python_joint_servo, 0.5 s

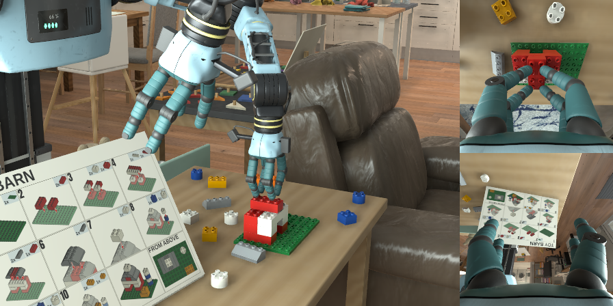R joints 106 24 -116 52 120 -107 108, 531 -235 381, -39 -4 -92, 10 -99 0, 112, tips 19 -66 131, 19 66 131, -19 66 131, -19 -66 131. L joints 69 55 -102 101 71 -64 -33, 427 251 109, 0 0 -100, -10 100 0, 10, tips 19 13 131, 19 -14 131, -19 -13 131, -19 14 131. Torso joints 793. Base. Camera 1071 -958 626, -50 81 -30, 85 52 1
right.servo_j([1.852, 0.417, -2.019, 0.900, 2.103, -1.861, 1.884])
right.gripper.move(0.112)
right.move_thumb(0.019, -0.066, 0.131)
right.move_index(0.019, 0.066, 0.131)
right.move_middle(-0.019, 0.066, 0.131)
right.move_ring(-0.019, -0.066, 0.131)
left.servo_j([1.205, 0.963, -1.782, 1.765, 1.233, -1.120, -0.571])
left.gripper.move(0.010)
left.move_thumb(0.019, 0.013, 0.131)
left.move_index(0.019, -0.014, 0.131)
left.move_middle(-0.019, -0.013, 0.131)
left.move_ring(-0.019, 0.014, 0.131)
torso.move(0.793)
base.move(0.000, 0.000, 0.000)

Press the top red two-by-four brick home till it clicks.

left.servo_j([1.204, 0.961, -1.782, 1.762, 1.233, -1.119, -0.571])
left.gripper.move(0.003)
left.move_thumb(0.019, 0.009, 0.131)
left.move_index(0.019, -0.009, 0.131)
left.move_middle(-0.019, -0.009, 0.131)
left.move_ring(-0.019, 0.009, 0.131)
